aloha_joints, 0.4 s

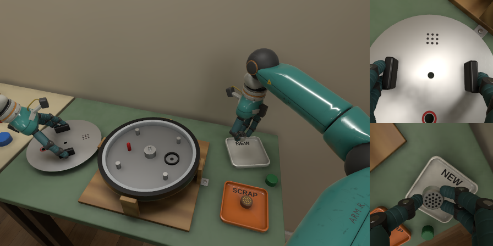R joints 104 78 -64 86 -85 95 -102, 574 -339 885, 1 0 -100, 70 -71 0, 21, tips 0 -19 145, 12 20 146, -12 19 146. L joints 68 69 -23 103 -91 78 -111, 567 216 844, 24 -47 -85, -89 -46 1, 122, tips 0 70 146, 12 -69 147, -12 -69 147. Torso joints 356. Camera 85 -161 1375, 73 -1 -68, 2 -100 3
[1.183, 1.197, -0.401, 1.792, -1.590, 1.367, -1.943, 0.97, 0.000, 0.070, 0.146, 0.012, -0.069, 0.147, -0.012, -0.069, 0.147, 1.820, 1.362, -1.109, 1.497, -1.483, 1.666, -1.776, 0.17, 0.000, -0.019, 0.145, 0.012, 0.020, 0.146, -0.012, 0.019, 0.146, 0.356]

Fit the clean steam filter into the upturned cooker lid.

[1.177, 1.194, -0.404, 1.789, -1.592, 1.363, -1.946, 0.85, 0.000, 0.029, 0.149, 0.012, -0.036, 0.151, -0.012, -0.034, 0.152, 1.924, 1.322, -1.076, 1.661, -1.411, 1.763, -1.714, 0.05, 0.000, -0.001, 0.138, 0.012, 0.004, 0.141, -0.012, 0.004, 0.141, 0.359]
